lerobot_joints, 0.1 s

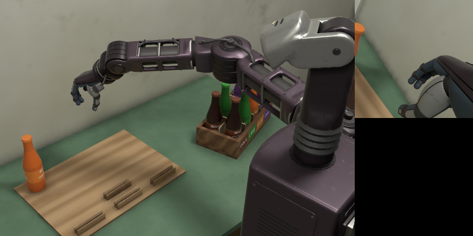R joints 96 19 -104 57 76 -47 35, 706 -73 222, 10 -3 -99, 97 21 10, 35, tips 12 15 104, 19 63 106, 5 63 105, -8 33 55, -18 33 50. Torso joints 697. Base. Camera -159 553 915, 54 -62 -58, -75 -66 1
{"j1.pos": 96.3, "j2.pos": 18.8, "j3.pos": -103.7, "j4.pos": 57.2, "j5.pos": 75.8, "j6.pos": -47.3, "j7.pos": 35.2, "grip.pos": 43, "thumb_x.pos": 12.4, "thumb_y.pos": 15.4, "thumb_z.pos": 104.5, "index_x.pos": 19.4, "index_y.pos": 63.1, "index_z.pos": 105.5, "middle_x.pos": 5.2, "middle_y.pos": 63.1, "middle_z.pos": 105.0, "ring_x.pos": -8.1, "ring_y.pos": 33.5, "ring_z.pos": 55.2, "little_x.pos": -18.0, "little_y.pos": 32.5, "little_z.pos": 49.9, "t1.pos": 697.1, "forward.pos": 0.0, "left.pos": 0.0, "turn_left.pos": 0.0}

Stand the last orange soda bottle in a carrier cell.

{"j1.pos": 94.9, "j2.pos": 11.8, "j3.pos": -102.5, "j4.pos": 47.5, "j5.pos": 76.4, "j6.pos": -47.8, "j7.pos": 34.3, "grip.pos": 43, "thumb_x.pos": 12.3, "thumb_y.pos": 15.6, "thumb_z.pos": 104.5, "index_x.pos": 19.3, "index_y.pos": 62.9, "index_z.pos": 105.5, "middle_x.pos": 5.2, "middle_y.pos": 63.1, "middle_z.pos": 105.1, "ring_x.pos": -8.1, "ring_y.pos": 33.6, "ring_z.pos": 54.6, "little_x.pos": -17.4, "little_y.pos": 32.8, "little_z.pos": 49.4, "t1.pos": 697.1, "forward.pos": 0.0, "left.pos": 0.0, "turn_left.pos": 0.0}
